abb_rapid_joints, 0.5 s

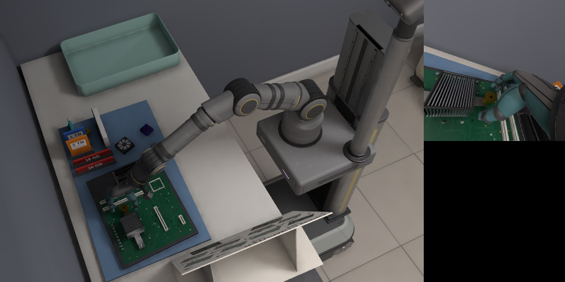R joints 3 54 6 64 -26 25 51, 702 13 65, 11 22 -97, 89 -46 0, 55, tips 12 5 105, 20 73 106, 5 73 105. Torso joints 515. Base. Camera 733 775 1398, -24 -53 -81, -90 43 -2
MoveAbsJ [2.6,54.5,6.3,63.8,-25.9,25.2,51.5], vmax, fine, tool0;
g_MoveTo 55.3;
Set_thumb [12.2,5.4,104.6];
Set_index [20.4,73.4,105.9];
Set_middle [5.5,73.2,105.4];
Set_torso [515.1];
Set_base [0.0,0.0,0.0];

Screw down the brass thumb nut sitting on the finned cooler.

MoveAbsJ [-5.3,53.8,-2.7,65.8,-35.6,23.2,63.7], vmax, fine, tool0;
g_MoveTo 55.7;
Set_thumb [12.3,5.4,104.6];
Set_index [20.4,73.7,105.9];
Set_middle [5.4,73.5,105.4];
Set_base [0.0,-0.1,0.0];
